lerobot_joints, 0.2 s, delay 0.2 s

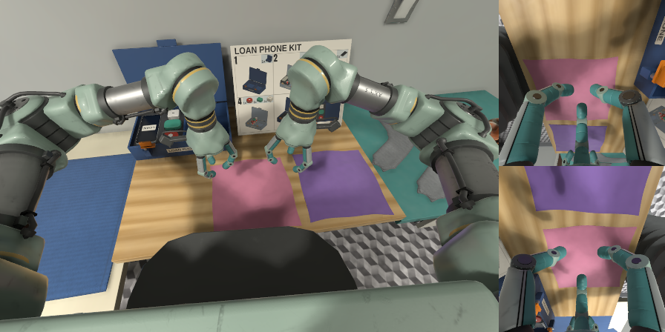R joints 77 35 -69 117 -140 130 60, 430 -134 124, -1 5 -100, -89 45 3, 54, tips 0 -35 147, 30 18 147, -30 17 146. L joints 83 25 -77 115 -134 122 81, 420 60 124, 0 -5 -100, 84 54 -3, 29, tips 0 23 146, 20 -11 146, -20 -11 146. Torso joints 381. Base. Head -4 53. Camera 100 -6 547, 60 -4 -80, -7 -100 0
{"right_j1.pos": 77.1, "right_j2.pos": 35.0, "right_j3.pos": -69.3, "right_j4.pos": 117.3, "right_j5.pos": -140.2, "right_j6.pos": 130.4, "right_j7.pos": 59.7, "right_grip.pos": 38, "right_thumb_x.pos": 0.0, "right_thumb_y.pos": -35.3, "right_thumb_z.pos": 146.5, "right_index_x.pos": 30.4, "right_index_y.pos": 17.9, "right_index_z.pos": 146.5, "right_middle_x.pos": -30.0, "right_middle_y.pos": 17.0, "right_middle_z.pos": 146.1, "left_j1.pos": 82.9, "left_j2.pos": 25.1, "left_j3.pos": -77.4, "left_j4.pos": 115.5, "left_j5.pos": -134.0, "left_j6.pos": 121.6, "left_j7.pos": 80.5, "left_grip.pos": 21, "left_thumb_x.pos": 0.0, "left_thumb_y.pos": 22.9, "left_thumb_z.pos": 146.4, "left_index_x.pos": 19.5, "left_index_y.pos": -11.3, "left_index_z.pos": 146.2, "left_middle_x.pos": -19.5, "left_middle_y.pos": -11.4, "left_middle_z.pos": 146.2, "t1.pos": 380.7, "forward.pos": 0.0, "left.pos": 0.0, "turn_left.pos": 0.0, "pan.pos": -4.1, "tilt.pos": 53.1}

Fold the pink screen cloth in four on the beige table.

{"right_j1.pos": 75.1, "right_j2.pos": 35.1, "right_j3.pos": -70.0, "right_j4.pos": 117.3, "right_j5.pos": -141.5, "right_j6.pos": 128.7, "right_j7.pos": 60.1, "right_grip.pos": 30, "right_thumb_x.pos": 0.0, "right_thumb_y.pos": -25.3, "right_thumb_z.pos": 146.5, "right_index_x.pos": 22.4, "right_index_y.pos": 12.9, "right_index_z.pos": 146.5, "right_middle_x.pos": -22.0, "right_middle_y.pos": 13.0, "right_middle_z.pos": 146.1, "left_j1.pos": 81.0, "left_j2.pos": 25.4, "left_j3.pos": -78.4, "left_j4.pos": 115.5, "left_j5.pos": -135.4, "left_j6.pos": 120.2, "left_j7.pos": 80.8, "left_grip.pos": 21, "left_thumb_x.pos": 0.0, "left_thumb_y.pos": 23.0, "left_thumb_z.pos": 146.4, "left_index_x.pos": 19.8, "left_index_y.pos": -11.6, "left_index_z.pos": 146.3, "left_middle_x.pos": -19.8, "left_middle_y.pos": -11.6, "left_middle_z.pos": 146.4, "t1.pos": 380.6, "forward.pos": -0.1, "left.pos": -0.1, "turn_left.pos": 0.0, "pan.pos": -4.0, "tilt.pos": 53.1}
